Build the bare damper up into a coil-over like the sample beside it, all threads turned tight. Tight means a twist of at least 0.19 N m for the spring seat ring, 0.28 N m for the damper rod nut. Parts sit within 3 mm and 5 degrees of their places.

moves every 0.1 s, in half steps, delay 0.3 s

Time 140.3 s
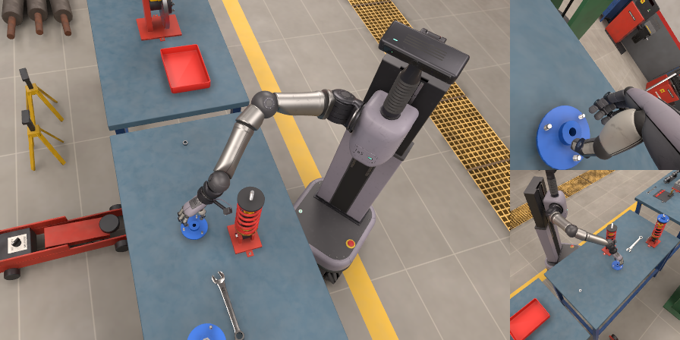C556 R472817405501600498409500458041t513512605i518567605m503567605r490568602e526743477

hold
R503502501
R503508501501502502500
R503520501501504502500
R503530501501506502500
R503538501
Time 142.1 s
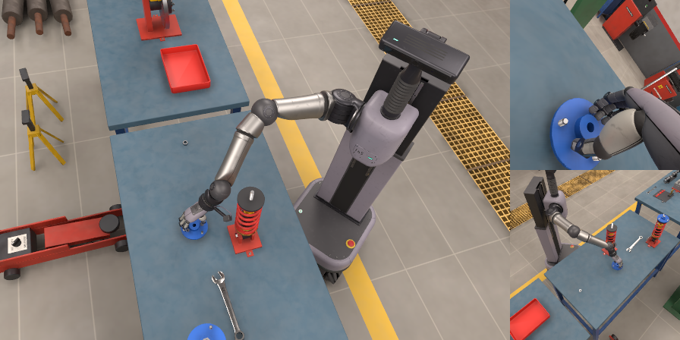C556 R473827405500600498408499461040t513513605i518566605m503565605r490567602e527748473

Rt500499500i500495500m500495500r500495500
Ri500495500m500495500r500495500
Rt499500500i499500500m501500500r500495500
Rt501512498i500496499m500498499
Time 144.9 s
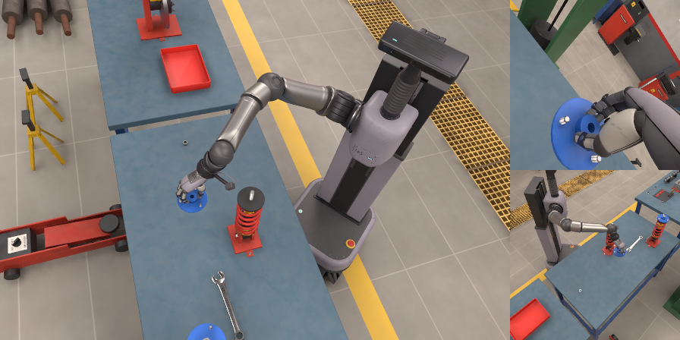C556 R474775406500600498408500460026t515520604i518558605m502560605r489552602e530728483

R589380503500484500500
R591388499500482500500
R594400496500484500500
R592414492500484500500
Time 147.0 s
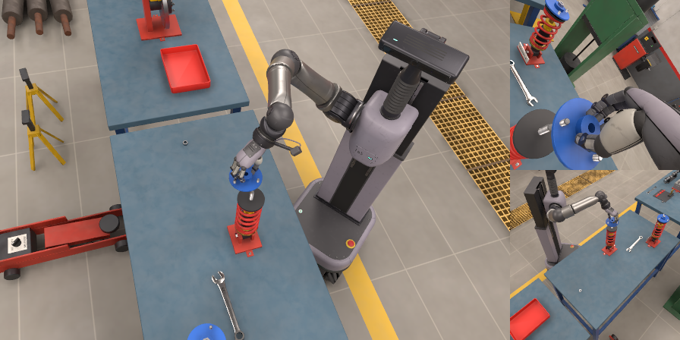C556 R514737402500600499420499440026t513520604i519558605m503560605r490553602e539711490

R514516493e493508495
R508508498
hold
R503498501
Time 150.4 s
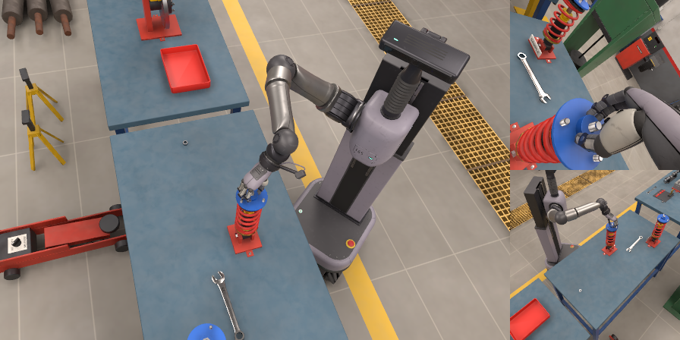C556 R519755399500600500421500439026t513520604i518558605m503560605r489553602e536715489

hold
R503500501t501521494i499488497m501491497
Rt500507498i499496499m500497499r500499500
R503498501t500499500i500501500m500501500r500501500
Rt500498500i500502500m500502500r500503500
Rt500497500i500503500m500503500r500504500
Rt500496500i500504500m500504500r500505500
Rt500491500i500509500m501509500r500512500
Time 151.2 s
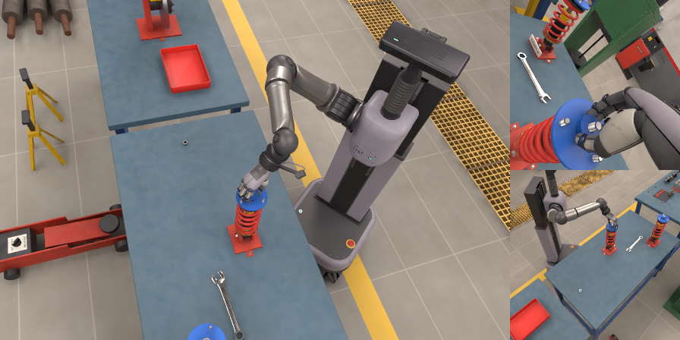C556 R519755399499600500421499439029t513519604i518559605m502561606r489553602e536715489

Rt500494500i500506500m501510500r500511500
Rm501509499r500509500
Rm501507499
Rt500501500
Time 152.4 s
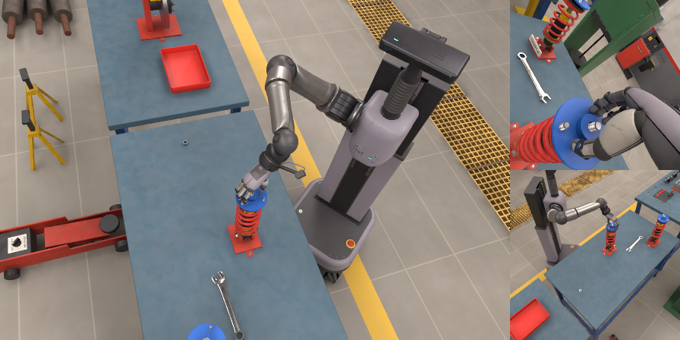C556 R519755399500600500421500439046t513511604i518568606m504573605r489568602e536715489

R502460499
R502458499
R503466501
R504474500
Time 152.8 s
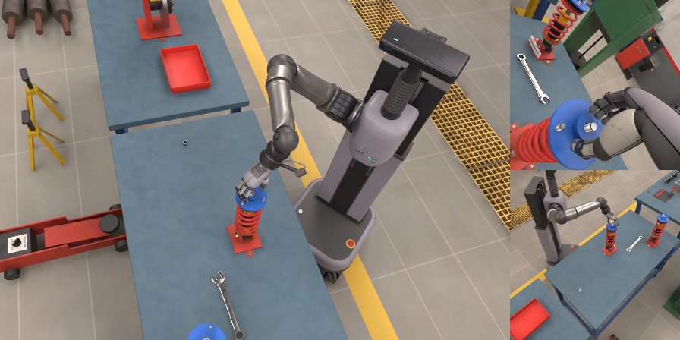C556 R518752399500600500421500439044t513511604i518568606m504568606r489568602e537714489

hold
R502492499
hold
hold
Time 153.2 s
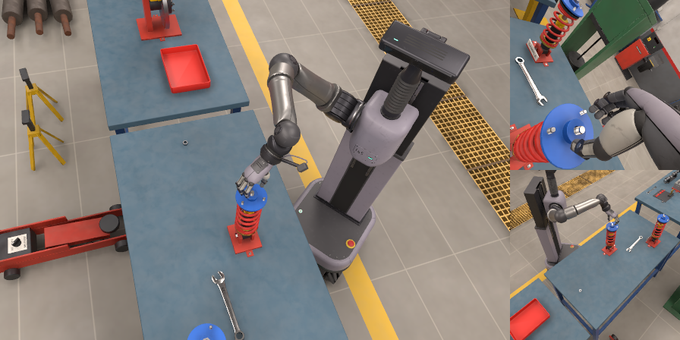C556 R519746399500600500421500439044t513511604i518568606m504568606r489568602e538712489

hold
hold
hold
hold
R504500498
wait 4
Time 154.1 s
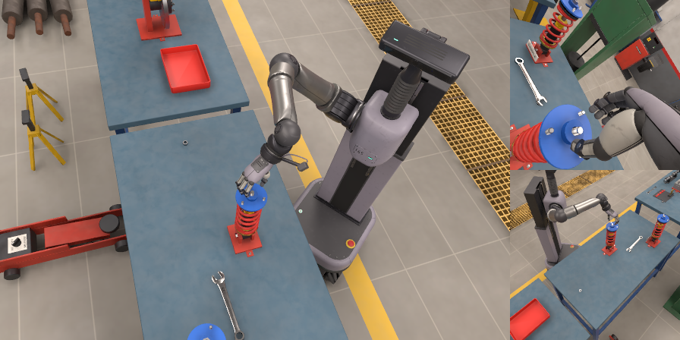C556 R518746399500600500421500439044t513511604i518568606m504568606r489568602e538712488

Rt499499500i499501500m499499499
Rt499495501i498506501m500491496r500495499
Rt500487501i497514501m500475482r501478489
Rt500482499i496518498m501471466r502468473
Rt500483498i496515497m502479463r502472459
Rt500489498m501491477
hold
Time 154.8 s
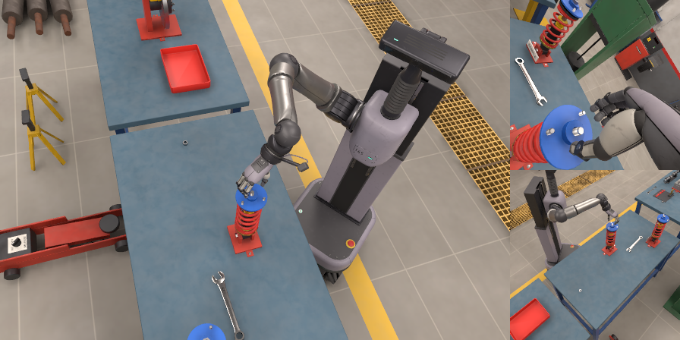C556 R519746399500600500421500439048t512503606i516578607m503551596r490555597e538712488

Rm500500496r500498493
Rr500500495
R501498502500502500500t500508501i500492501
R498498505500504500500t500511501i500488501
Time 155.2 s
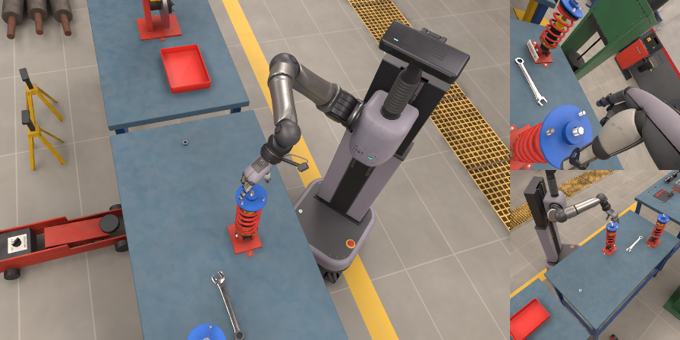C556 R519746399500600500421500439060t512490603i513589604m505536566r492533560e538712488

R490494512498510501500t500513501i500488501
R483492520497516499500t500512500i500487500
R473486531496522497500t500512500i500486500
R464484540496530497500t500513500i500487500
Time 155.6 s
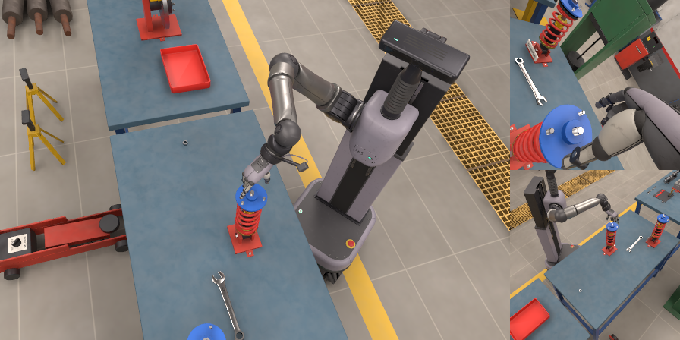C556 R518746399500600500420500440051t513496604i512582605m505537563r492533556e538712489

R455480549495538498500t500512500i500489500
R449478554495544498500t500509500i500495500
R445478561494546496500t500497500i500499500
R443482562492546497500t501504499i501492499m500500499
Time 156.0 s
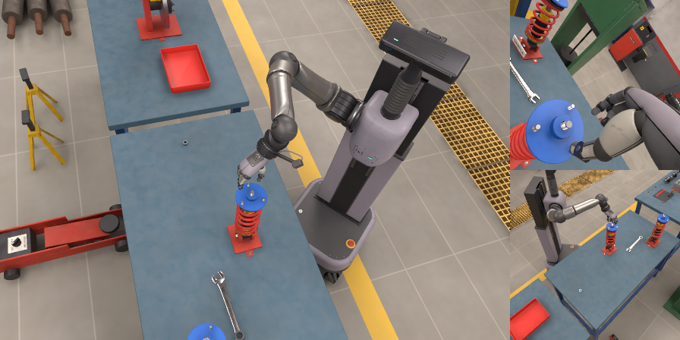C556 R514744403501600498414500449029t513510605i512566605m505537563r492533555e538712491

R444492563492548497500t500502500i500498500
R444504563491548500500t501510498i501492498r500501499
R444520563491548500500t500501500i500502500r500501500
R447536564489546501500
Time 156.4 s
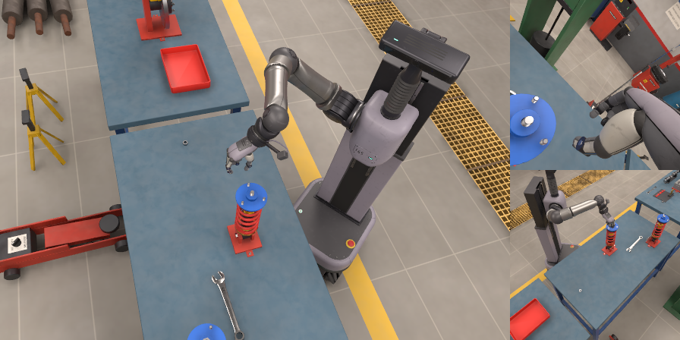C556 R504741414501600493403500476019t513516604i513559605m505537562r492533555e538713497

R448550566489546501500i499504501r500500501
R448560566489546501500
R448566566488548504500
R450572565488548504500
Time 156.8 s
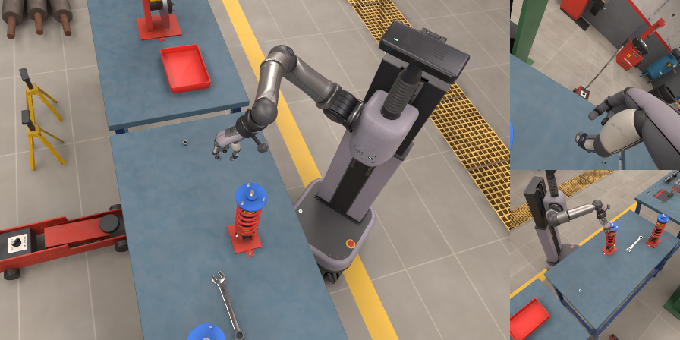C556 R494745425499599487400500504015t513520604i513559605m505537562r492534555e536717503

R450574565488548504500
R450574565488546504500
R450572565489546505500
R451572567490546507500
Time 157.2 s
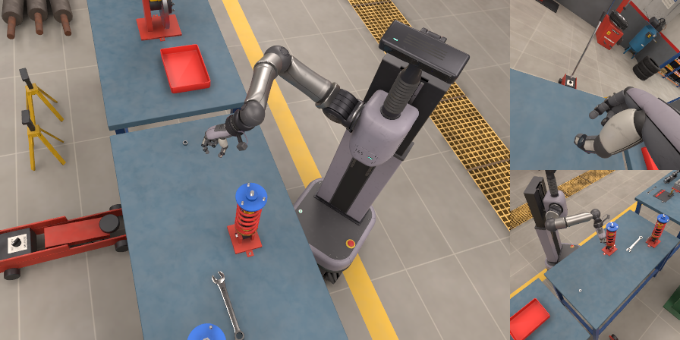C556 R485756436493598481405500531017t513519604i513560605m505537562r492534556e533724509

R451572567490546507500
R453574568491546509500
R454576570491548509500
R460578571491548509500
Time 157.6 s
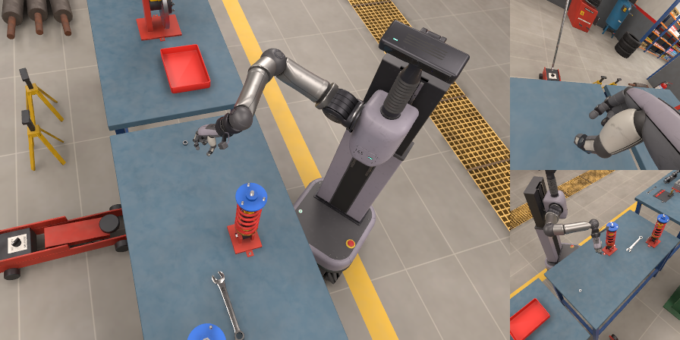C556 R477767445486597478415500552017t513519604i513560605m505537562r492534556e532730513

R464582576491548509500
R471586581494546510500
R478590587496548509500
R482590589496548509500
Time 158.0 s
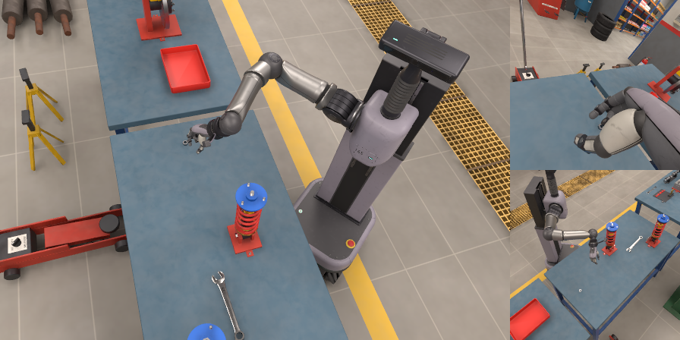C556 R469780457476594477432500573017t513519604i513560605m505537562r492534556e531737517

R485592592497548508500
R487594591497548508500
R486592589498546510500
R488588584498544510500
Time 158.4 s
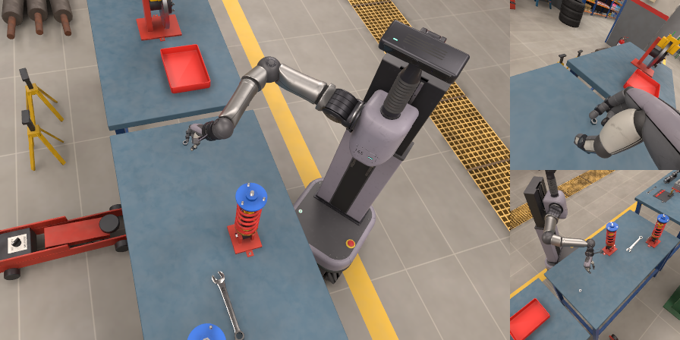C556 R463796473464592483458500591017t513519604i513560605m505537562r492534556e531747521

R488576575499538507500
R491562563501532506500
R494546547500524504500
R498530532500516504500
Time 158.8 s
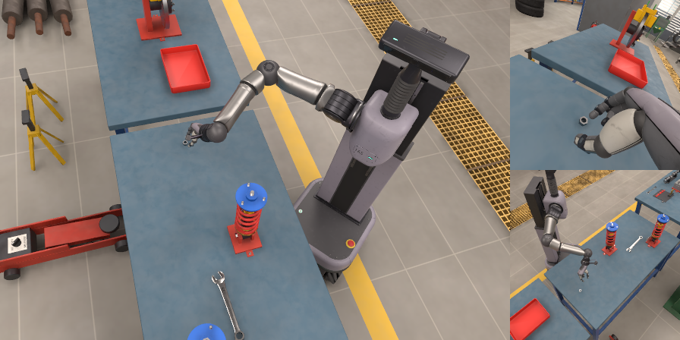C556 R461810486457590491480500598017t513519604i513560605m505537562r492534556e531751522

R498518519499510503500
R500508509
hold
hold
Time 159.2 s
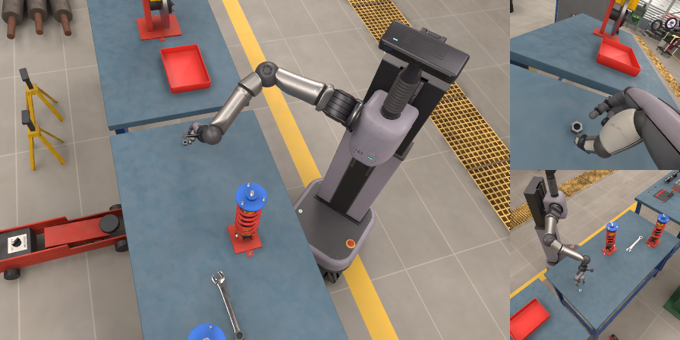C556 R459820496453588498496500600017t513519604i513560605m505537562r492534556e530750520

hold
R501502502
R500508504500498500500
R496518509502494499500
R493530513502492499500
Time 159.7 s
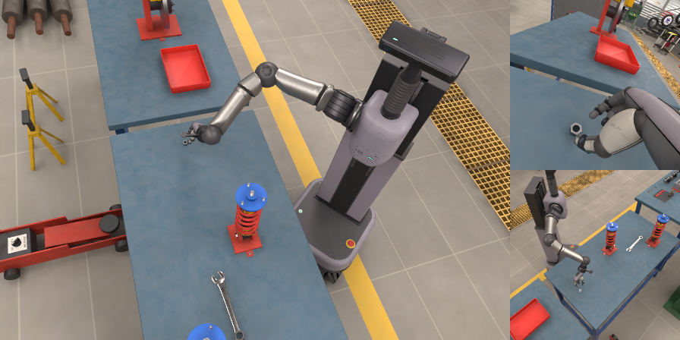C556 R459821497453588499498500600017t513519604i513560605m505537562r492534556e530750519

R491538513500490500500
R487542511
R488536508
R489530501500498500500
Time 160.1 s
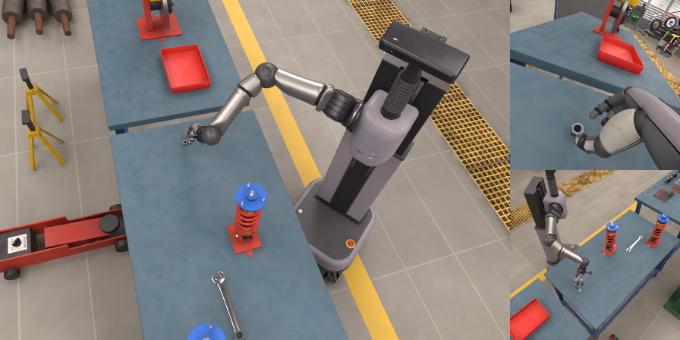C556 R458825499453588498494499600017t513519604i513560605m505537562r492534556e529750518

R493518499
R496510497
R500504500
hold
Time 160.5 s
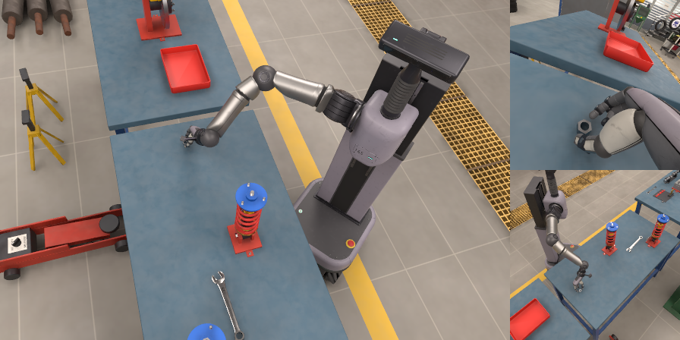C556 R456831500453588497492500600017t513519604i513560605m505537562r492534556e528750514

hold
Rt499504500i500497500
Ri500496500
hold
Rt499504500i500496500
Rt499504500i500496500
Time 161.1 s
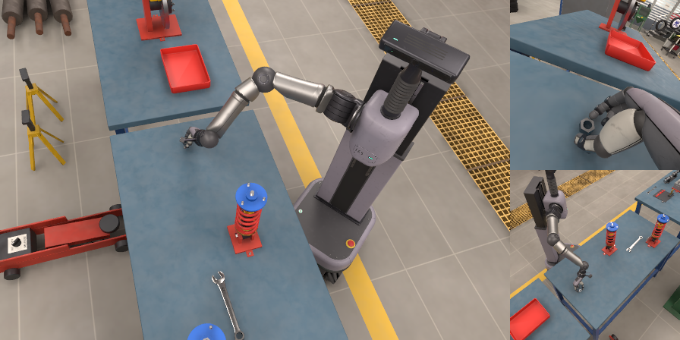C556 R455832500453588496492500600015t513520604i513559605m505537562r492534556e527750513

Rt499504500i500496500
Rt499504500i500496500
Rt499504500i500495500
Rt499502499i500498499
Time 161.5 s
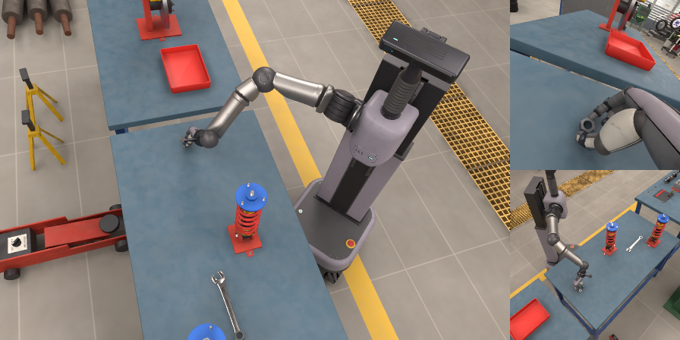C556 R455832500453588496492500600010t513523604i513555605m505537562r492534556e527750513

Rt500507498i501494498m500500499r500500498
Rt500511496i502490496m500500497
Rt500512497r500500497
Ri501490497m500500497
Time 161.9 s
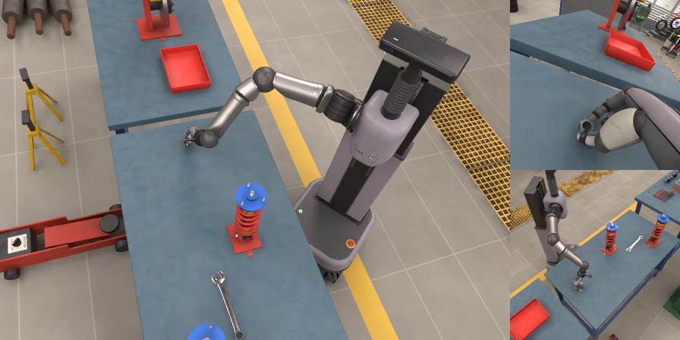C556 R455832500453588496492500600008t514524605i513552605m505537562r492534555e527750513

Rm500500497r500500498
Rr500500498
Rm500500497r500500498
hold
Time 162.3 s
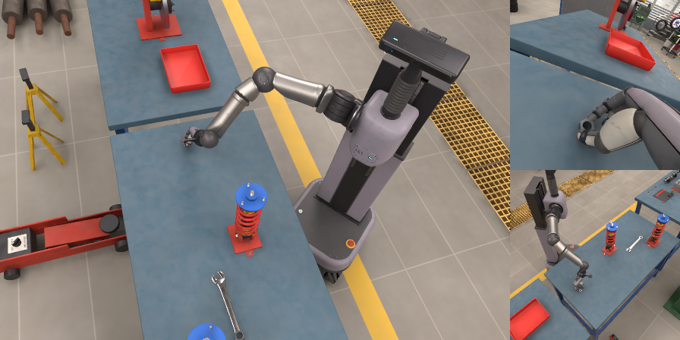C556 R455832500453588496492500600007t514525604i513552605m505537559r492534553e527750513

Rm500500498r500500498
Rm500500498r500500498
R500496500
R500492500m500501498r500501498
R502482499
R504470496500498500500t500507498i501494498
R508454485500496500500t500504499i501496499r500501500
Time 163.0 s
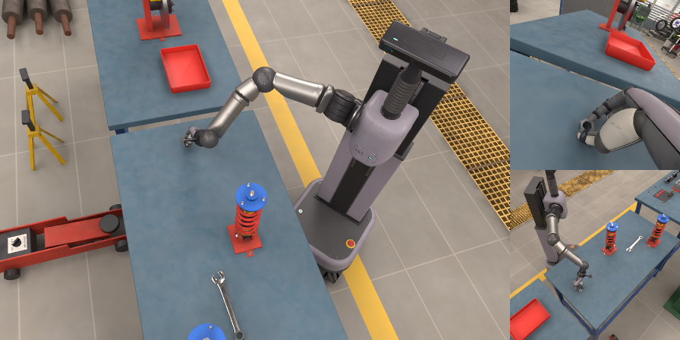C556 R455832500453588496492500600007t514525604i513552605m505537554r492534549e527750513

R513442473500492500500m500499502
R519430457500486500500r500500501
R527422442500480500500
R534418425500476500500t500505499m500500501r500499501
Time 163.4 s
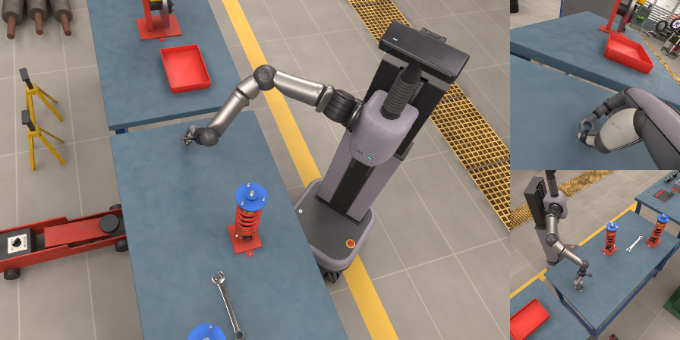C556 R456827499454588496491500600008t513525604i513553605m505538553r492535548e529750517

R541416411501472502500t500506498i500494498r500500501
R545416402501470502500t501508498i501493498r500501500
R546418399500468500500t501509498i501492498m500500499r500501499
R545416397500466500500t501507498i501493498m500501498r500501498e495470485
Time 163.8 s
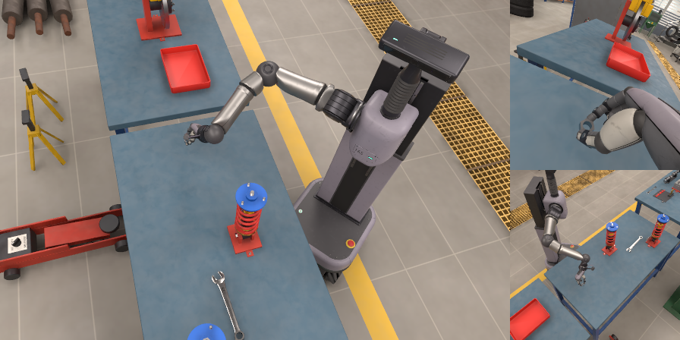C556 R460814488455589490480500598007t513525604i513553605m505537555r492535549e532752523

R546416399500464500500t501506498i501494498m500500499r500500499
R547414401500462500500t500504499i500495499r500499500
R548412403500460500500m500500502r500499501
R549408406500458500500m500500502r500499502
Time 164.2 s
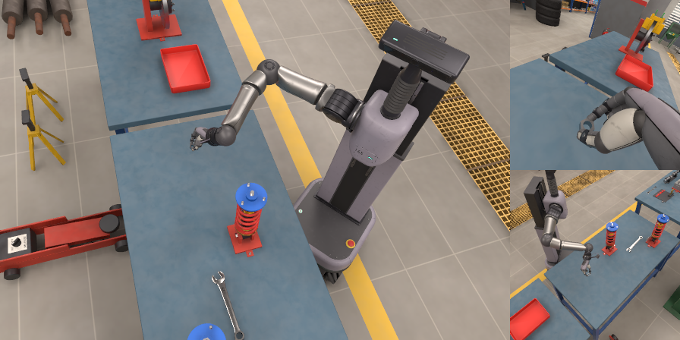C556 R467800471457588482462500592007t513526604i513553605m505538554r492536548e531748521

R549406409500456500500
R549404411500454500500
R548402412499454498500
R548402412500454500500
